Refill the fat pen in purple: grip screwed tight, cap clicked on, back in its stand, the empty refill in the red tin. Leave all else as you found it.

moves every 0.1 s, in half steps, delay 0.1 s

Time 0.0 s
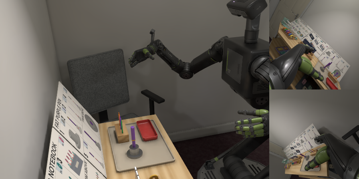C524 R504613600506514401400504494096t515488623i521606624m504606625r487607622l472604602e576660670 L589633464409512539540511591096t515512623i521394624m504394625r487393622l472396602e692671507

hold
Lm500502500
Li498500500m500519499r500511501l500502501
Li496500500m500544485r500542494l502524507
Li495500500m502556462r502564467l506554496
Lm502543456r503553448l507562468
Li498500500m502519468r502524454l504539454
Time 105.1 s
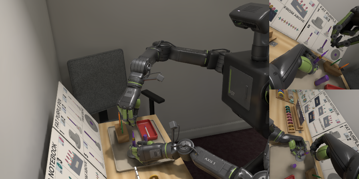C524 R491641484500600500450500414001t515540623i524556625m506556625r490543556l478542551e528597577 L491669484448528581584500554012t515472624i515434626m507457574r490460566l479461559e591659405

hold
hold
hold
L500498502
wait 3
L497498503t500498500i500504499
L495498503t501494499i501508498m500500498r500500498l500500498
L497498503t500496500i500506500m499500501r500500501l500501500e492496502
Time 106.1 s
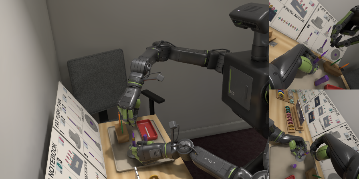C524 R491641484500600500450500414001t515540623i524556625m506556625r490543556l478542551e528597577 L491669484448528581584500554011t515472624i515436625m507457574r490460566l479461559e590659405

Lt500497501r500500501e496496499
Lt500498501i500502501l500500501
Lt500497500i501505500
Lt500494500i501506500
Lt500496499i500503499
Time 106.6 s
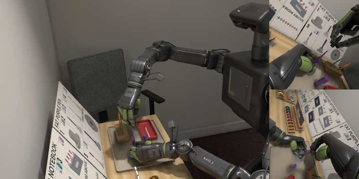C524 R491641484500600500450500414001t515540623i524556625m506556625r490543556l478542551e528597577 L490669485448528581584500554004t515468625i516442626m506457574r490460566l478461559e590658405

Lt501492498i501507497m500500498r500500498l501500499
Lt501489496i502510495m501500497r500500497l501500497
L500498502i502510496
Lt501488497i502511497m500500497r500500497
Lm500500497r500500497l501500498
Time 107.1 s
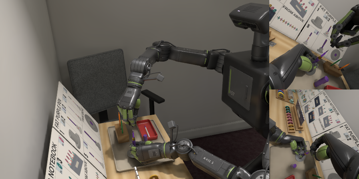C524 R491641484500600500450500414001t515540623i524556625m506556625r490543556l478542551e528597577 L490669485448528581584500554002t515466624i516443625m507457572r490460563l479461557e590658405

Lt501489497m500500497l501499498
Li501511496m500500497r500500497l501499498
Lm500500497r500500497l500500498
hold
Lm500500497r500499497l500500498
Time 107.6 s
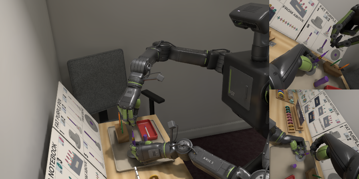C524 R491641484500600500450500414001t515540623i524556625m506556625r490543556l478542551e528597577 L490669485448528581584500554002t515466625i516443626m506456567r491460559l479460554e590658405

Lt501491497i501508497r500499498
Lt500497499i500503499m500500501r500500501l500499500
Lt500501500i500499500l500500501
Lt500503500i500497500
Lt500505500i499495500
Lt500508500i499490500m500500502r500500502l500500502
Lt500504500i499493500m500499503r500500504
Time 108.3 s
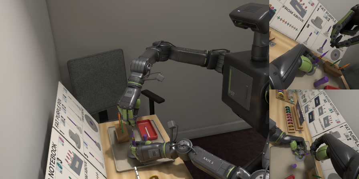C524 R491641484500600500450500414001t515540623i524556625m506556625r490543556l478542551e528597577 L490669485448528581584500554008t515470625i516439626m506456567r491460559l479460553e590658405

Lm500499504
Lr499500504l500500502
Lt500499500m500500502
Lm500500502l500500502
Lr500500502l500500502
hold
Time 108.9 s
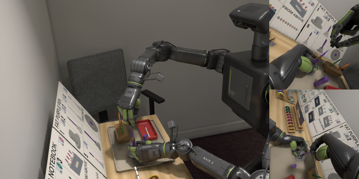C524 R491641484500600500450500414001t515540623i524556625m506556625r490543556l478542551e528597577 L490669485448528581584500554014t515473625i515433626m507456573r490460566l478460558e590658405

Lm500501501
Ll500500501
Lm500501501
hold
Lt500498500i500502500l501501501
Lt501494499i501506499m500500499r500500499l501501500
L500500502t500494500i501506500m499500500l501501500
Lt500495500i501506500
Lt499496500i500504500
Lt499500500i500505500
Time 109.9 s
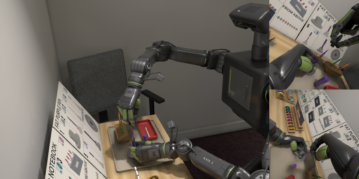C524 R491641484500600500450500414001t515540623i524556625m506556625r490543556l478542551e528597577 L490669485448528581584500554005t515467625i516440626m506457574r490460566l479461559e589659406

Li500505500
Lt500497499i500502499
Lt501491498i501504498m500500499
L502498501t501486496i501508496m501500497r500500497l500500497
Lt501488497l501500497
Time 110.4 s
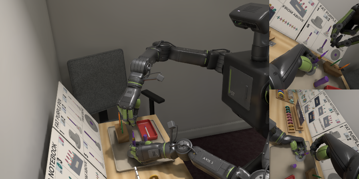C524 R491641484500600500450500414001t515540623i524556625m506556625r490543556l478542551e528597577 L490669485448528581584500554002t515466625i516442625m506457574r490460566l479461559e589659406

Lm500500497r500500497
Lm500500497r500500497l501499497
Lm500500497
Lm500500497r500500497
Lm500500497r500499497l500500498
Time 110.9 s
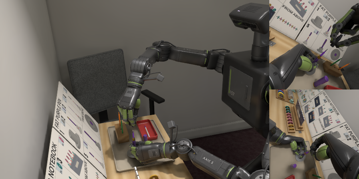C524 R491641484500600500450500414001t515540623i524556625m506556625r490543556l478542551e528597577 L490669485448528581584500554001t515465624i516442625m506456569r490460561l479460555e589659406

hold
Lm500500497r500499498l500499498
hold
Lt501487496i502512496m500499498r500499499l500499499
Lt502478491i504521491r499498499
Lt503470486i505528486m500499499l500499500
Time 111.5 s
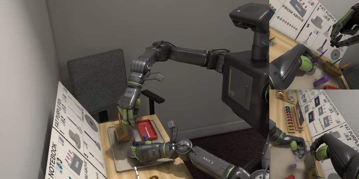C524 R491641484500600500450500414001t515540623i524556625m506556625r490543556l478542551e528597577 L490669485448528581584500554001t515465624i516443625m507456564r490459557l479459552e589659406

hold
Lm500500499r500499499l500499499
Lt502479490i503518490
Lt505487495i501511495m500500499
Lt504493498i500506498
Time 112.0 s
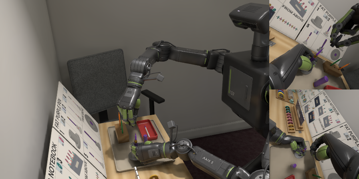C524 R491641484500600500450500414001t515540623i524556625m506556625r490543556l478542551e528597577 L490669485448528581584500554000t510456621i517450623m507455563r490457556l478458551e589659406

Lt502497499i501503499
Lt501500499i501501499m500500501
Lt501501499i501499499
Lt501503499i500496499
Lt503509502i499490502m500502503r500502504l500501501
Lt504511503i498489502m500500504r500501504l501502505
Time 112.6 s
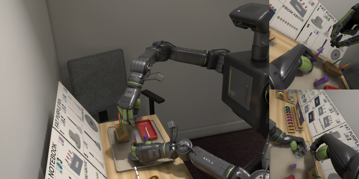C524 R491641484500600500450500414001t515540623i524556625m506556625r490543556l478542551e528597577 L490669485448528581584500554000t511460621i518445623m507456564r490458557l478458551e590659406

Lt504511503i498490502m500501507r500503504l500502504
Li498494501m500500504r500501505l501502506
Lt501504501i499496501r500501505l500501504
Lm500500502l501501504
Lt500502500r500500502
